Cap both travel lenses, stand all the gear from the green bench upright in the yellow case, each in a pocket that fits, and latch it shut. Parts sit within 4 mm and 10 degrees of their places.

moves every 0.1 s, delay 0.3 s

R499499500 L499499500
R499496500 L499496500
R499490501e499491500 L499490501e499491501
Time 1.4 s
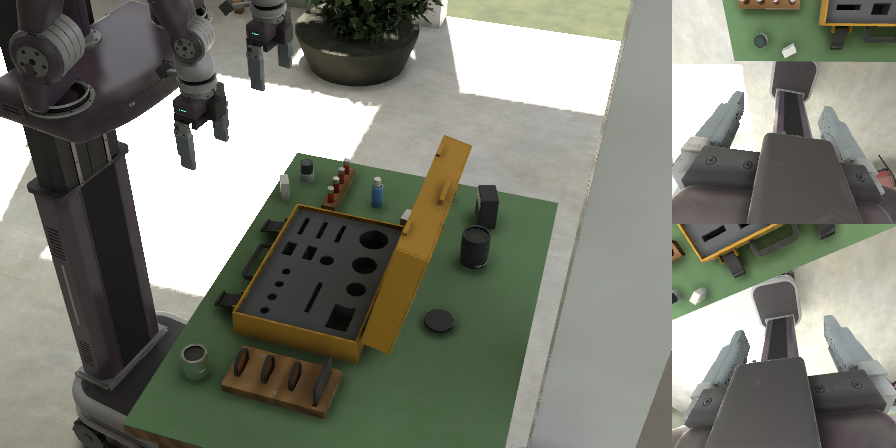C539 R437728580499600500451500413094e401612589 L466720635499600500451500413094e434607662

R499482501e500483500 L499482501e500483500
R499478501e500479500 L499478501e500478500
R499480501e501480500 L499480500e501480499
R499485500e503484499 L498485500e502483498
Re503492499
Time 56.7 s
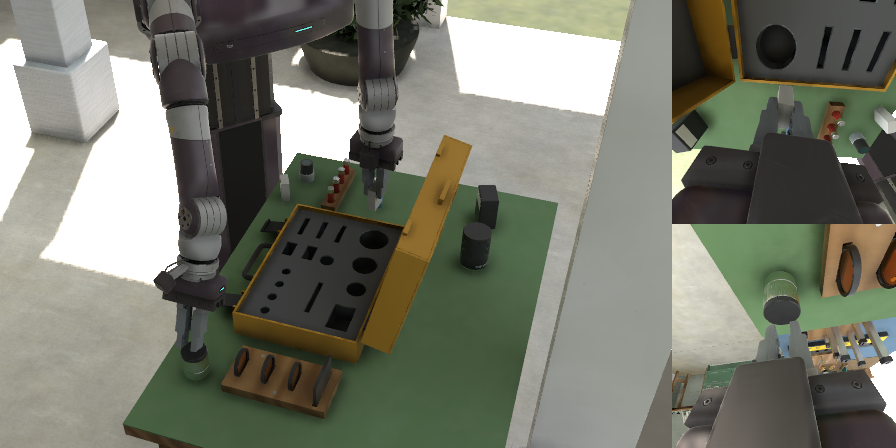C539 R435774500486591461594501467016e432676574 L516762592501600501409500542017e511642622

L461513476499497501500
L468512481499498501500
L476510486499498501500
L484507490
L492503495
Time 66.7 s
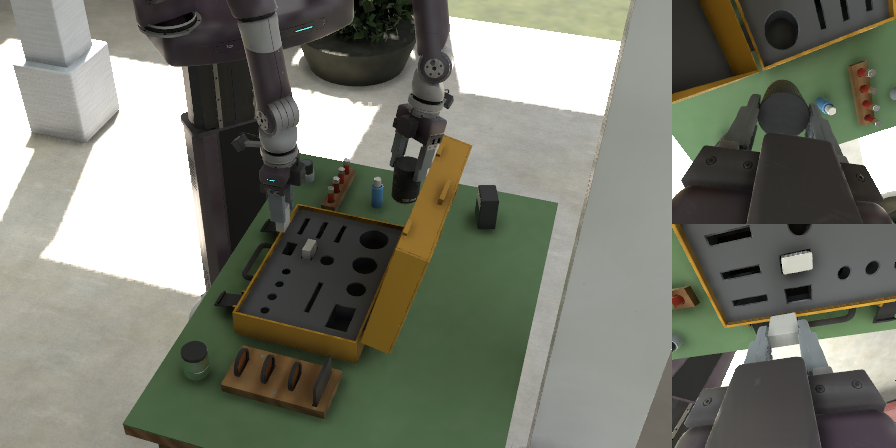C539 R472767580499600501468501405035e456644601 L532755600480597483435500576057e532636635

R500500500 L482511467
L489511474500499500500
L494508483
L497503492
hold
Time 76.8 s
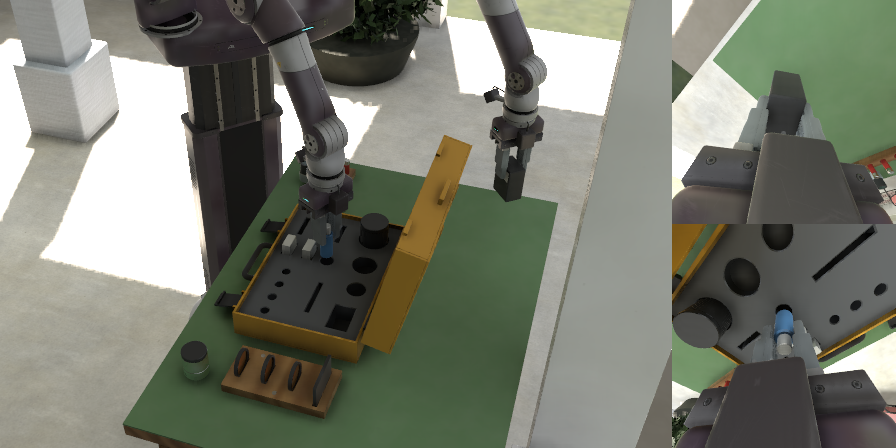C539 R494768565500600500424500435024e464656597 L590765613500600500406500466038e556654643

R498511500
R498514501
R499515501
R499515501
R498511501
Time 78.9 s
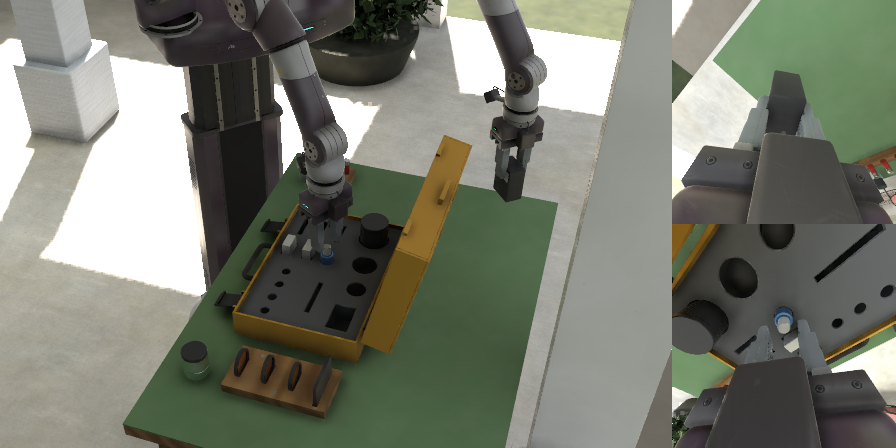C539 R493771565499600500424500435034e464659597 L590765613500600500406500466038e556654643

R472492520501513500500
R478495514500508500500
R488498507
R495499503
hold
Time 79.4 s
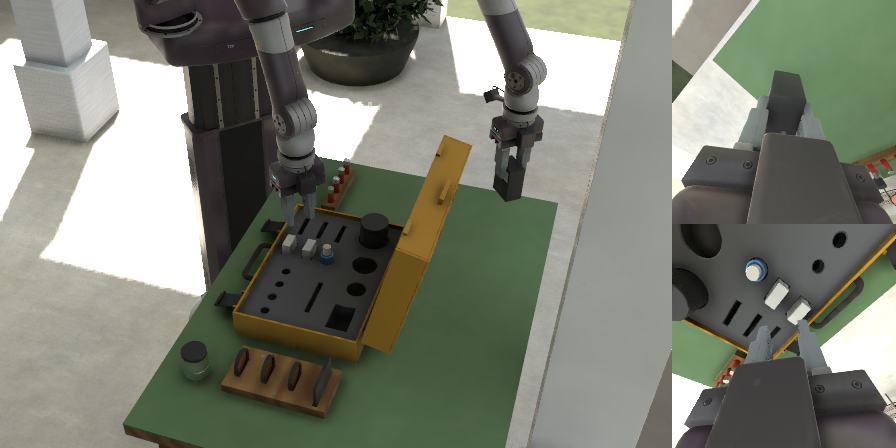C539 R480765576500600500413500451034e458646600 L590765613500600500406500466038e556654643

hold
hold
B499495505
B499486515
B498475526
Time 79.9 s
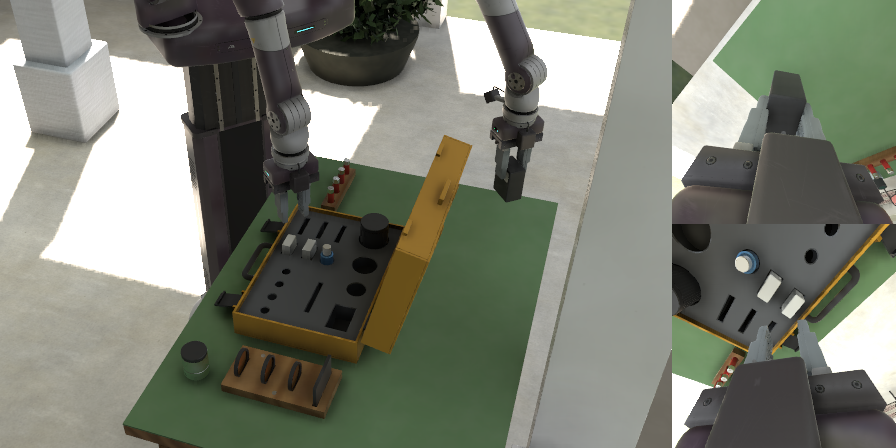C539 R477764578500600500411500454034e457644601 L590765613500600500406500466038e556655643

B497466536
B496457544
B496449552
B496443559
B497439564
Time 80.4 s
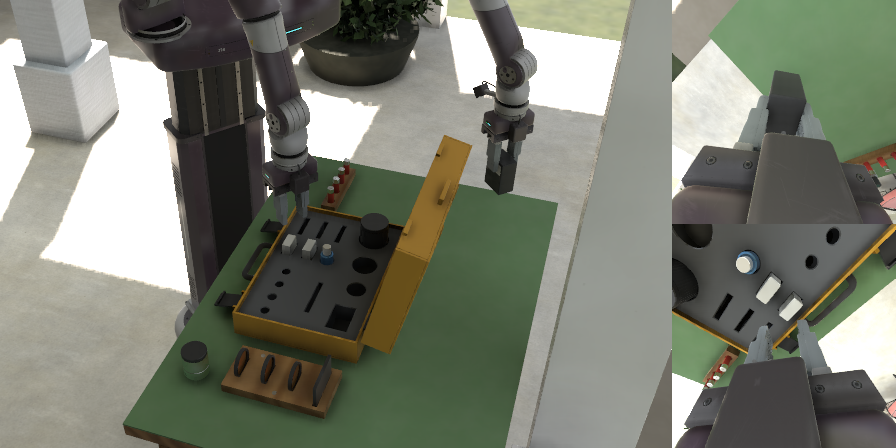C539 R476764576499600500416500446034e454644598 L585765621499600500409500458038e550654647

B497435568
B496433570
B496433570
B497433570
B497437566
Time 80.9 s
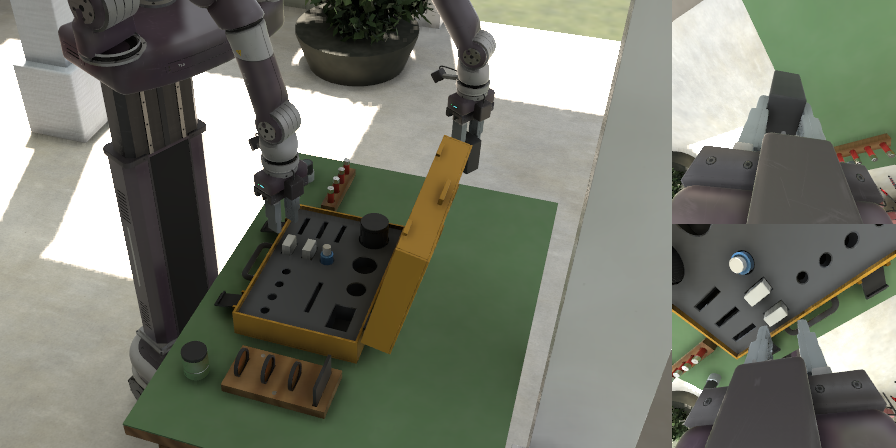C539 R472764570500600500431500428034e446644587 L568765640499600500422500438038e528655657

B496440562
B496447556
B497454549
R500499502 B497462540
B497471530
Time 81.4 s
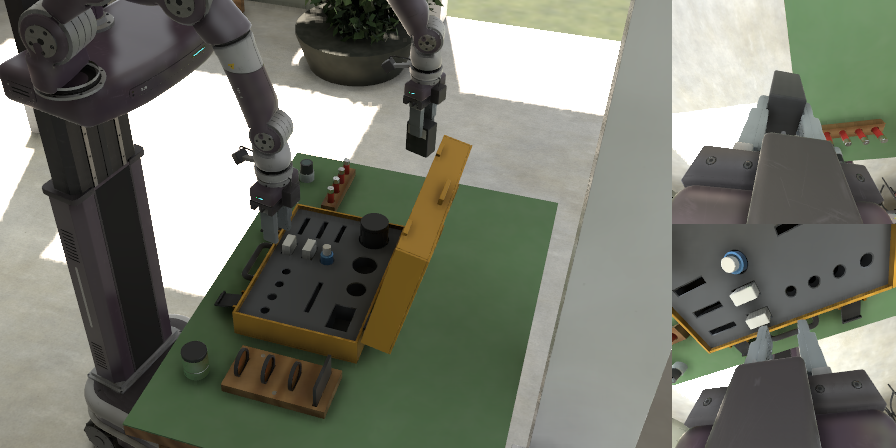C539 R470764563500600500451500413034e441644573 L545764654500600500440500420038e502655661

B498480520
B499490510
L500499502 B502494504
B507488503
B514476506
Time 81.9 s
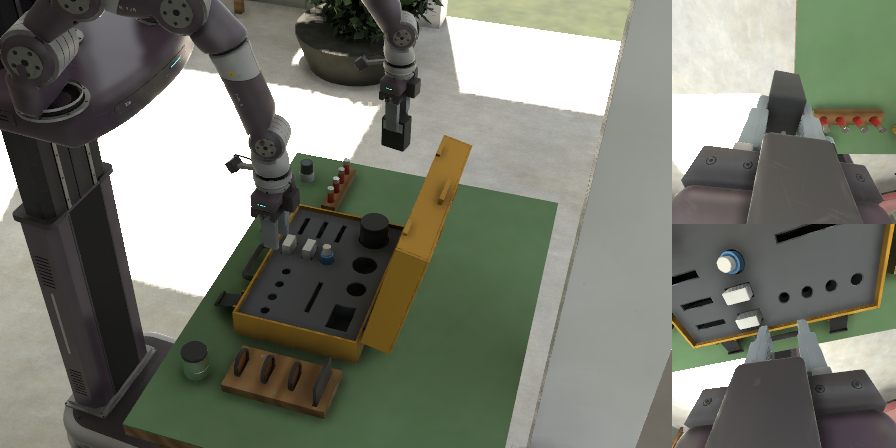C539 R469764559500600500462500408034e439644565 L533764658500600500450500413038e488655661

B520465510
B525456512
B528450514
B530446515
B530446515
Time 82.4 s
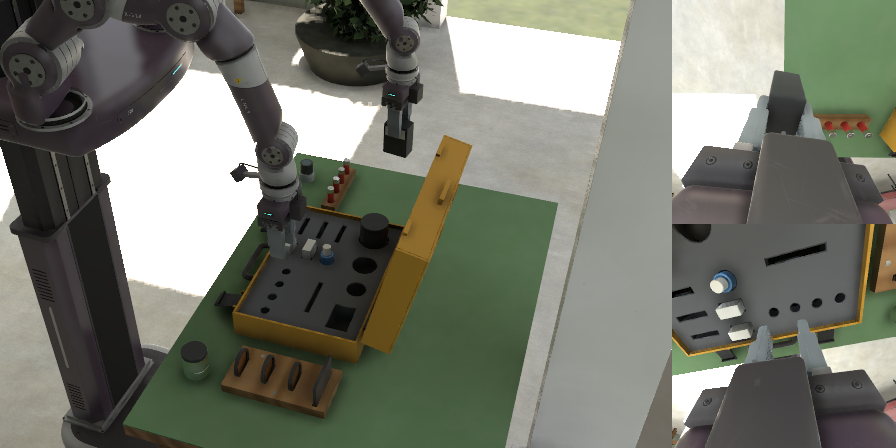C539 R473764549500600500464499407034e442644554 L534765650500600500452499412038e488655652

B529448515
B527452514
B523459511
B518467509
B512479506
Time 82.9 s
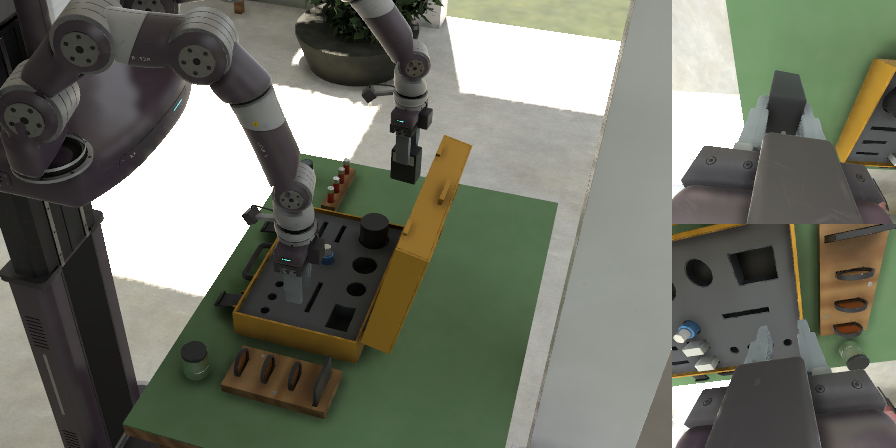C539 R482764521499600500470500405034e450644526 L537765625500600500457500410038e491655626

B506491503
hold
hold
hold
hold
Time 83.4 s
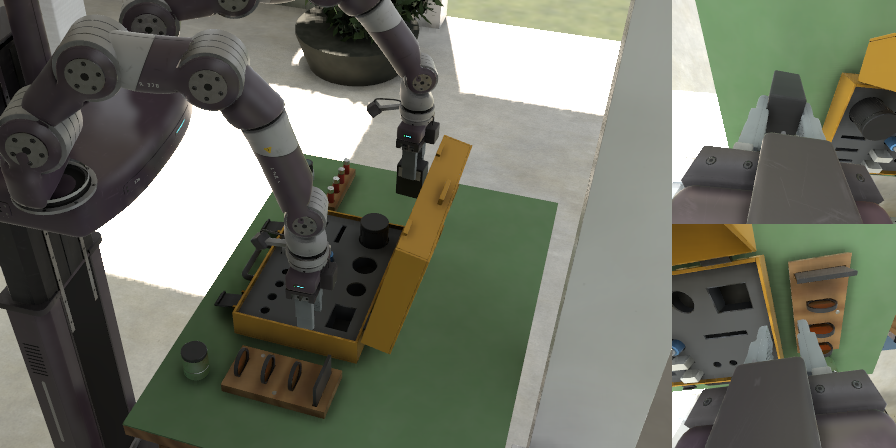C539 R486764508499600501472500404034e455644511 L539764614500600501459500409038e493654612

hold
hold
hold
hold
R488499502500500500526 L494488495
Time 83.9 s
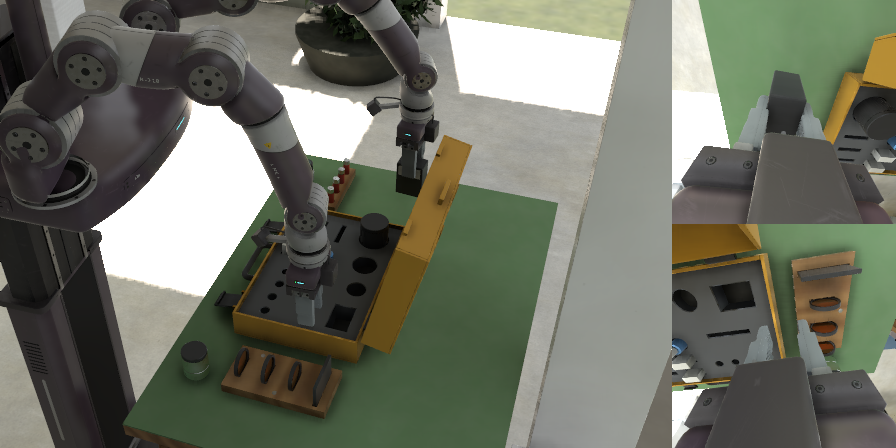C539 R486764509500600500472500404034e455644511 L539764615500600500459500409038e493654612

R476500501 L489478486500502500500
R464501499 L482473473500506500500
R455503497 L476472460500510500500
R447505494500501500500 L473474449500516500500
R443508491500503500500 L473479443500521501500
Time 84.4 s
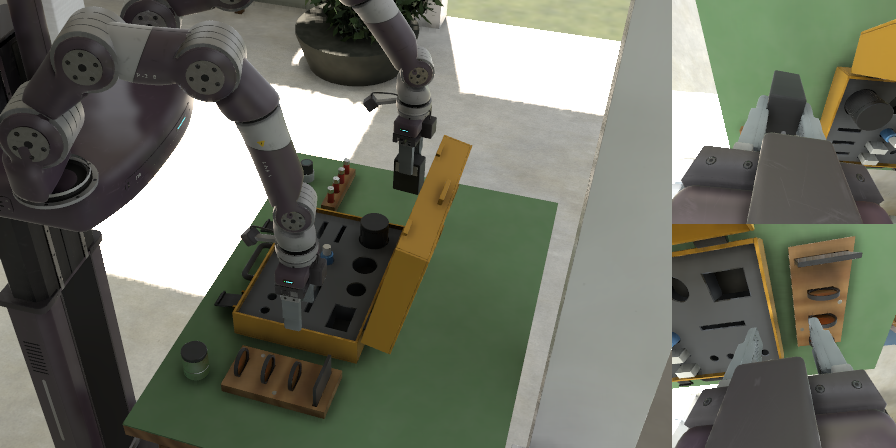C539 R482764510499600500472500404060e454642511 L537760613500600500458500409038e492649610

R444511489500504500500e486505487 L473485439500526501500e494490479
R448512488500503500500 L474491438500530501500e487490460
R455513489 L475498437500532500500
R462513491 L475503436499534500500
R472510494500500501500 L475509438499535501500
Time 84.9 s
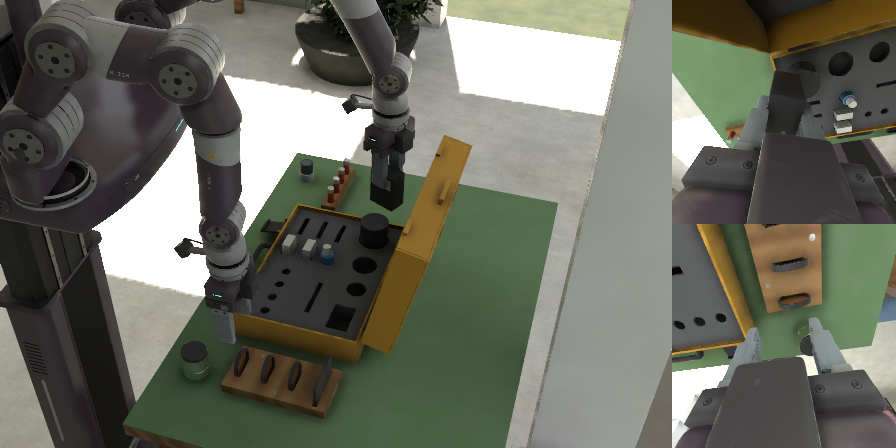C539 R451769506500600500468500405060e447641507 L522749583499600500427500432038e485635593

R480507497 L475513439500535501500
R489504499 L476517441499533500500
R496501500 L476520444499531500500
L479520451499526500500
L483518458499522500500
